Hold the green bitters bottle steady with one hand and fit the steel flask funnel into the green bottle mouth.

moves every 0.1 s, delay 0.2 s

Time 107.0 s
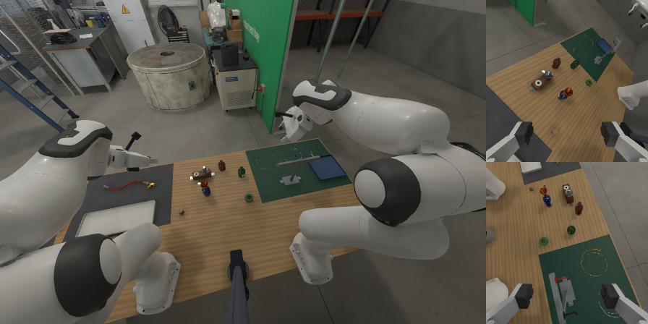C551 R544633402443582498505506600080e579562287 L398638364567561542573457447080e426569246

hold
R496502502499499501500 L502502503501502501500
R490506504499496503500 L506506507501505502500
R484511508498493505500 L511511512502509503500
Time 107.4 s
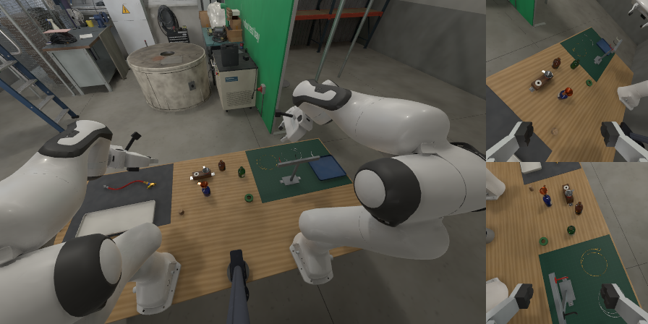C551 R544633402443582498504506600080e579562287 L398638365567562542573458446080e426569246

R480515511497491507500 L515515517503513504500
R477521513496490508500 L516518520504515504500
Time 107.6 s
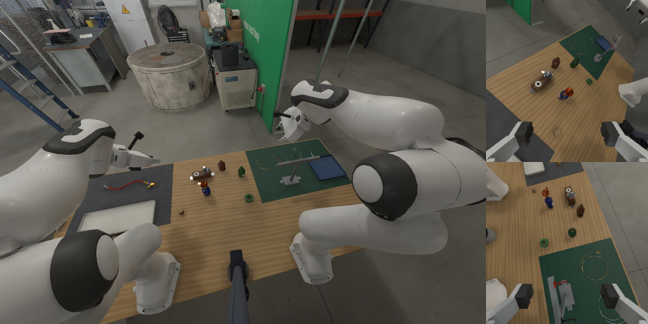C551 R541635404440580494500507600080e579562290 L400640367568562539571460442080e424568248

R476524514496489509500 L517521522505516505500
R477526514495488510500 L517522522505516505500
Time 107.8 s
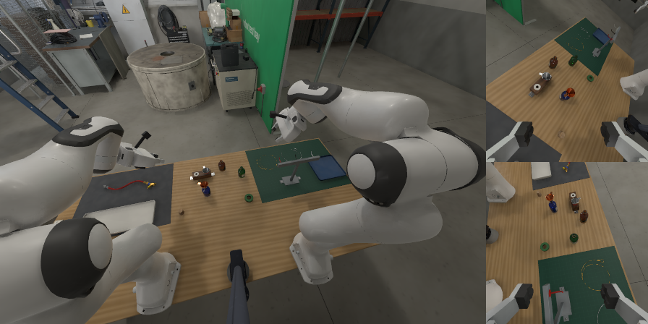C551 R537639406437577488492510599080e579562297 L404643371570564533565463434080e420566253

R478527514495488510500 L518522522504516505500
R479528514496488510500 L517523522504517505500
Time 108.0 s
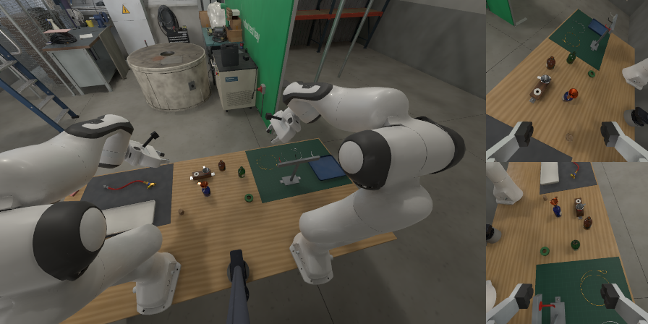C551 R532643409434573482485511598080e578562306 L406647374570565529560468427080e415564260

R479529513496488510500 L517524522505517505500
R480530512495488510500 L517524521505516506500
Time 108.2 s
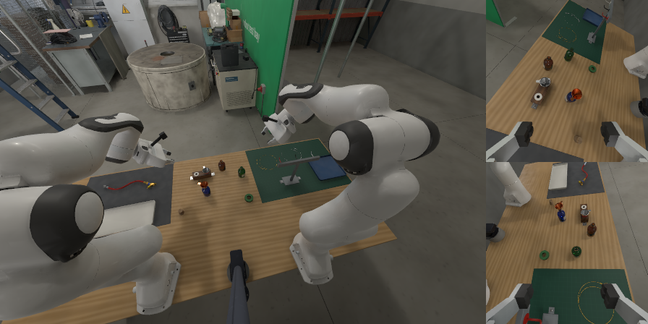C551 R526650412431566470472514595080e577565317 L411653381571567520548473417080e411562268

R481531511495488510500 L516524521505516506500
R483532510495488510500 L516525520504516505500
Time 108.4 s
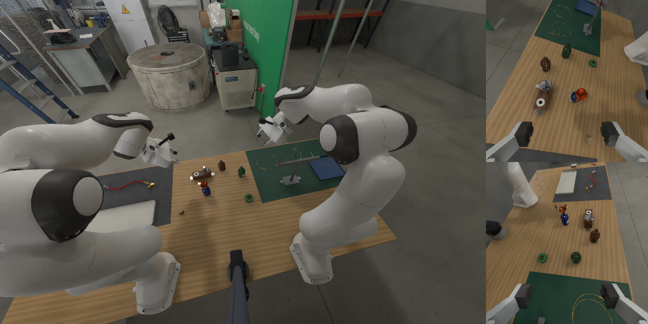C551 R522657415430560461462514591080e576568328 L415658385571570513538478410080e407562277

R483532509495488510500 L515526520504516505500
R483532508496489510500 L515526519505517506500
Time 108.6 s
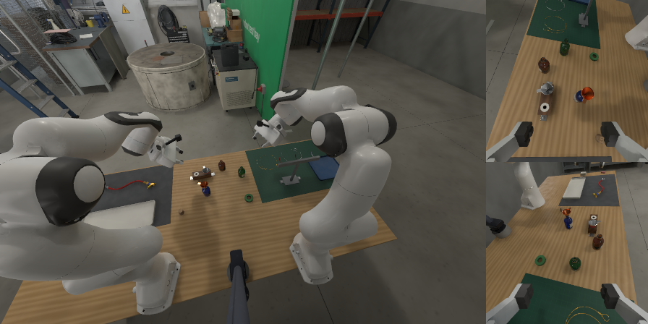C551 R518664418430553453452515587080e574574338 L418664390569573506526483405080e403563285

R484534507496489510500 L514527519505517506500
R485534506495488510500 L514528518505516505500
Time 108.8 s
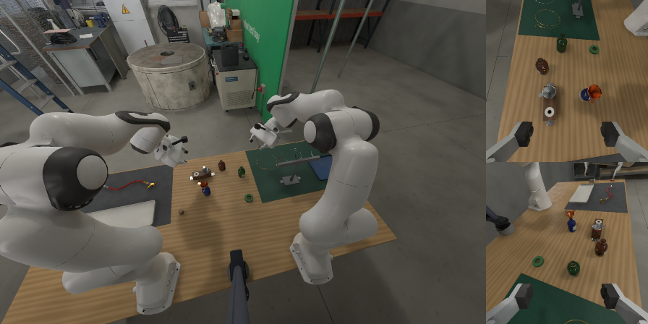C551 R514671420431546444443514581080e573581348 L422669394566575500514487402080e400565293

R486535504495488510500 L515529517505516505500
R488535502496489510500 L513529515505516506500
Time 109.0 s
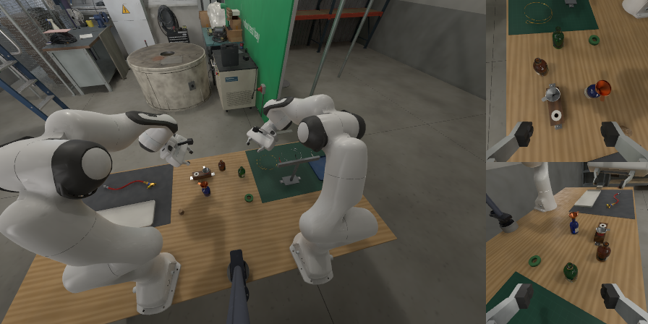C551 R511676421433541439437512577080e572589357 L424674398563577495505490401080e397567301

R488536499495489509500 L513530513505516506500
R489535497495489509500 L512531511505515505500
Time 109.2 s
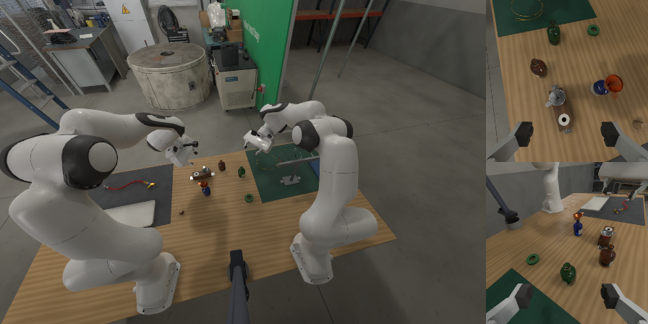C551 R508686422437532429427509568080e571599364 L428682402558581489489494401080e395571308

R491533496496489509500 L510530508504514505500
R494527495497491507500 L507525504504512505500
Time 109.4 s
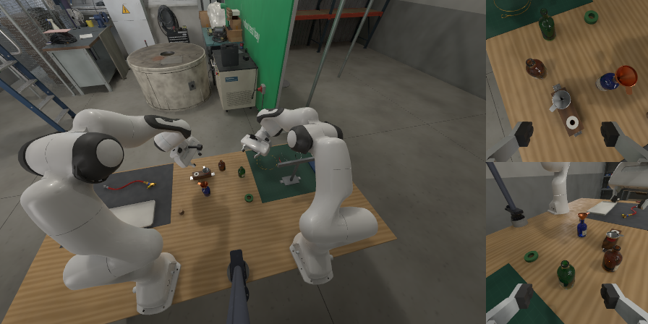C551 R505694421442525423421506561080e569610370 L431689405553584485476497403080e394575315

R495520495497493505500 L505519501503509503500
R497512497498496503500 L504512500502505502500
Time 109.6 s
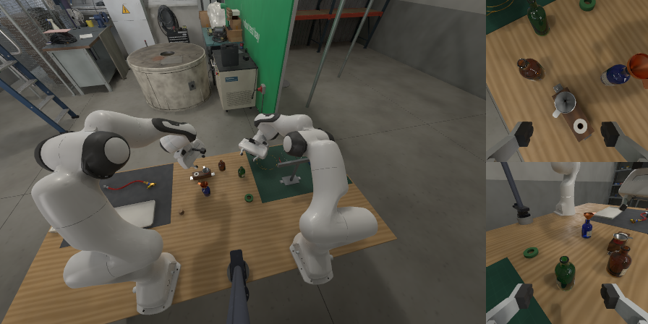C551 R504699421446521419417503556080e568621374 L433694406549585482468498405080e394579320

L501505500501502501500
R500501500 L500500500
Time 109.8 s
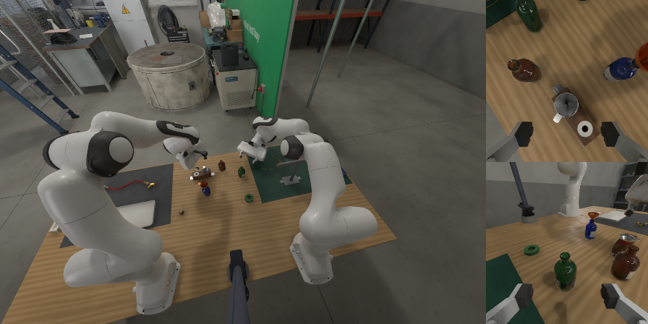C551 R502704419450516415414500550080e567629375 L434699407545587480460500408080e394581323

L499500500
hold
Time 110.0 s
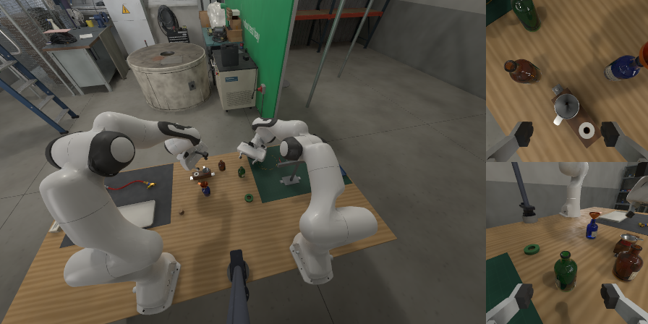C551 R502705419451516414413500550080e566631376 L434699407544587480459500409080e395582324

hold
R500504493500503501500 L503507499
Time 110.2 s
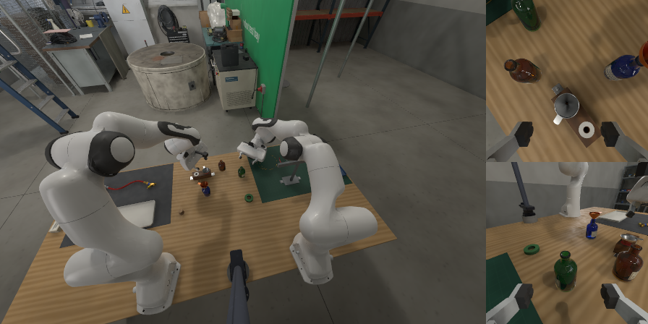C551 R502705419451516414413500550080e566631376 L434700407544587480459500409080e395582324

R500509484500507501500 L505515498500500500496
R494514477500512500500 L507523497
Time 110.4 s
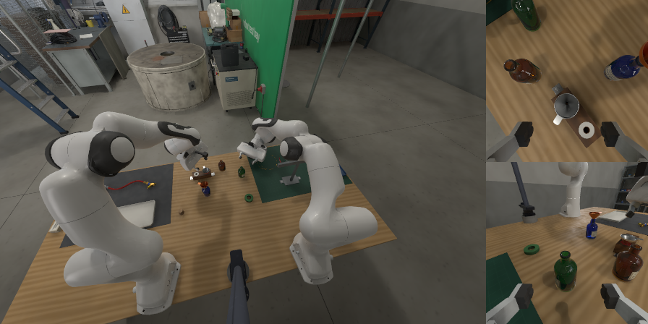C551 R502705419450516415414500551080e566631376 L434700407544588481459500409080e395582324

R487515475500514499496 L508525497500500500492
R484513477500512499500 L508523497e497512512
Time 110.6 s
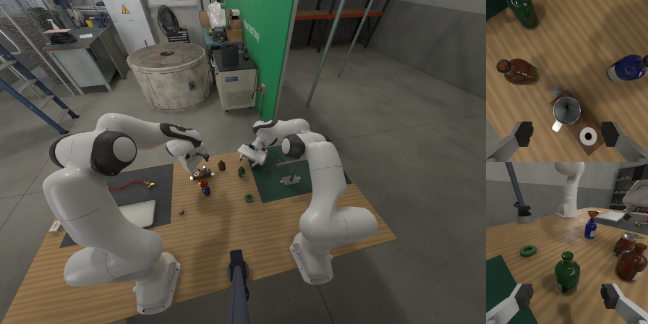C551 R502708415444515418417500556080e567626375 L436704406544587480459500409076e395583325

R485508482501510500494 L505519498500500500495
R488504488501507500500 L502514499
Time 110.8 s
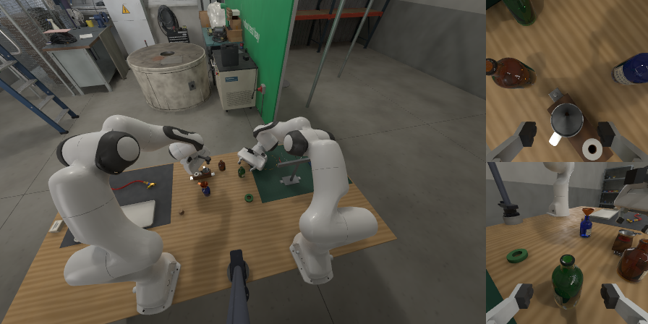C551 R499711409436515425424500565080e568620373 L438710405544587480459500409072e395586328

R492503492500505499500 L502509499
R495501496 L500504500
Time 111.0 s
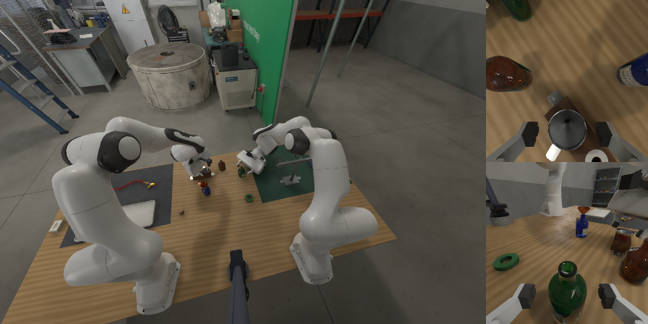C551 R496712406432515428427500569074e568616372 L438713405544587480459500409067e394588331

R498500499
hold
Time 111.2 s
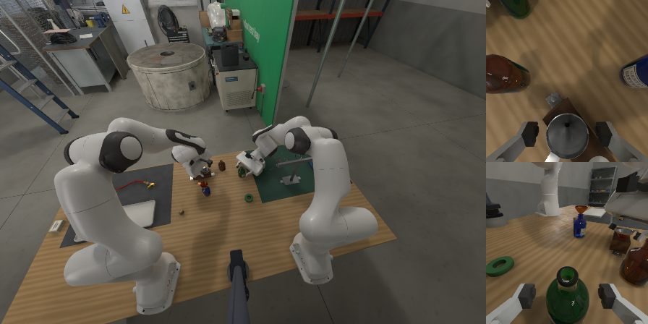C551 R494713404429515431430500572074e568614372 L439715405545587480459500409067e394589332

R500500500501500500465 L500500500500500500469
R500500500
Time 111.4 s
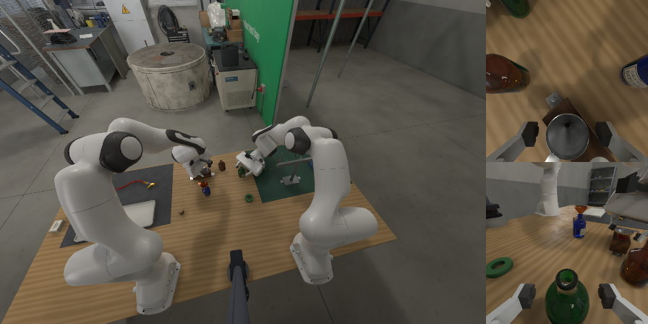C551 R494713404429515431431500572074e568614371 L439715405545587480459500409067e394589332

R500500500500500500500
hold
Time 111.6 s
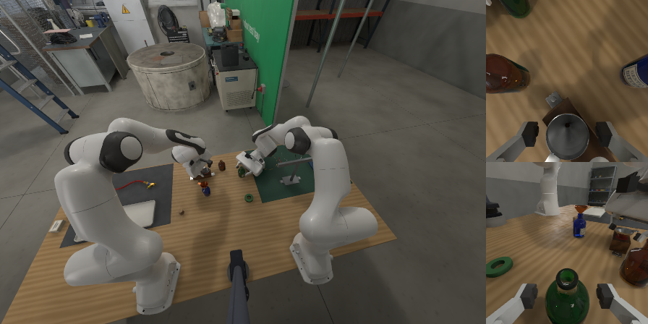C551 R494713404429516432431500572063e568614371 L439715405545587480459500409067e394589332

hold
hold
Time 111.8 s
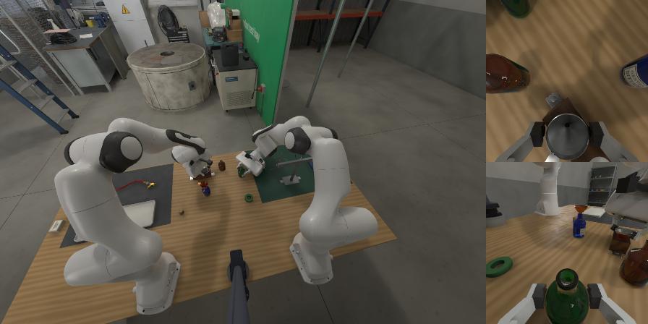C551 R494713404429516432431500572047e568614371 L439715405545587480459500409045e394589332

L500499500
L500494500
L500487500500500500490
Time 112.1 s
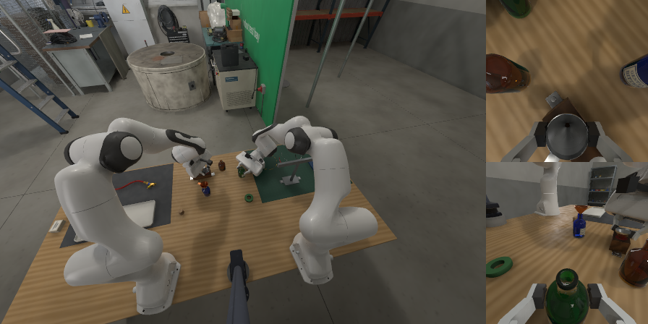C551 R494713404429516432431500572047e568614371 L439715405545587480459500409043e394589332

L500480500
L500476500
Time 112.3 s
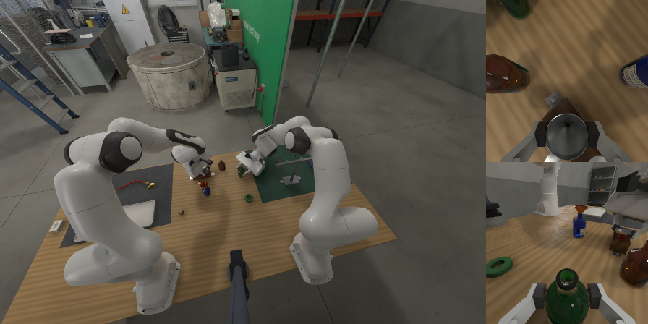C551 R494713404429516432431500572047e568614371 L439715405545587480459500409043e394589331

L500478500
L500484500500500500500
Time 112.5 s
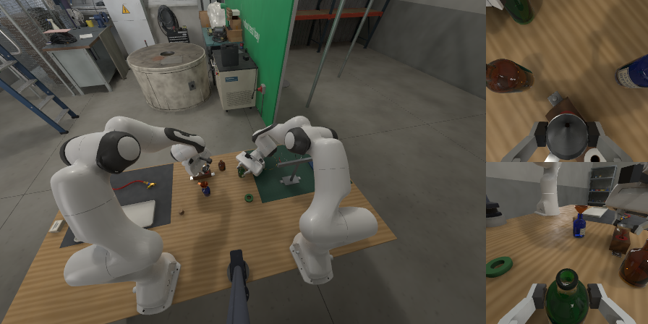C551 R494713404429516432431500572047e568614371 L439710405545587480459500409043e394586329

L500492500
L500497500
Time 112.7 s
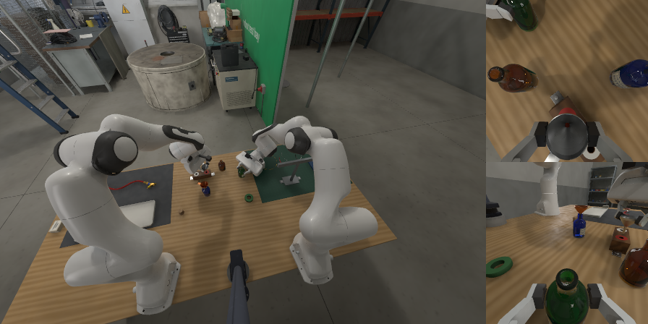C551 R494713404429516432431500572047e568614371 L439705405544587480459500409043e395584326

hold
hold
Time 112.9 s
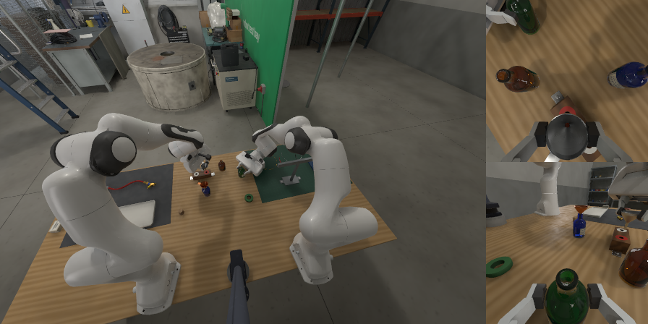C551 R494713404429516432431500572047e568614371 L439703405544587480459500409043e395583325

L509492500500496500500
L520484501500492500500
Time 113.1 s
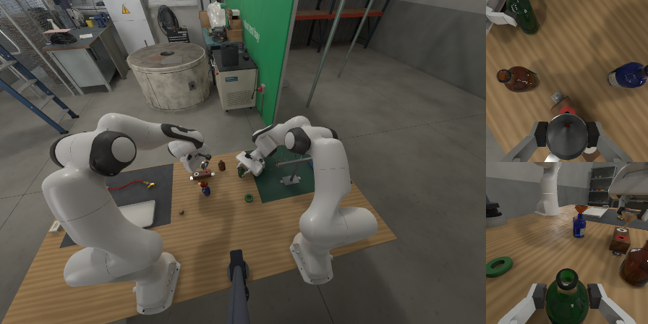C551 R494713404429516432431500572047e568614371 L439703405544587480459500409043e395583325

L535480501500489501500
L544482501500487500500
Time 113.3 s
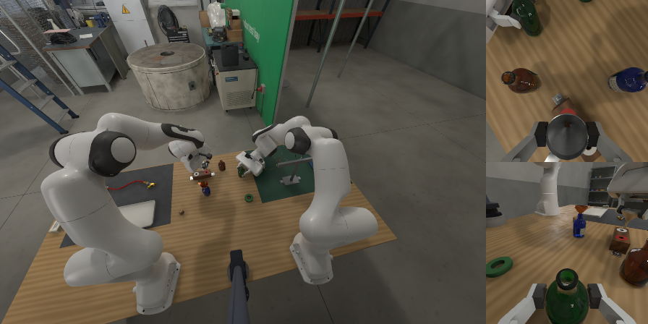C551 R494713404429516432431500572047e568614371 L441700405546587482464500407043e396582325

L550486501501486500500
L551490501500485500500
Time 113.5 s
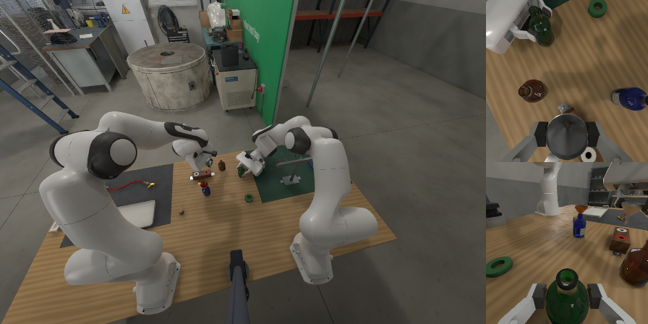C551 R494713404429516431431500572047e568614371 L450696405546587486472499404043e399580322

L553494500500485500500
L552497501501485500500
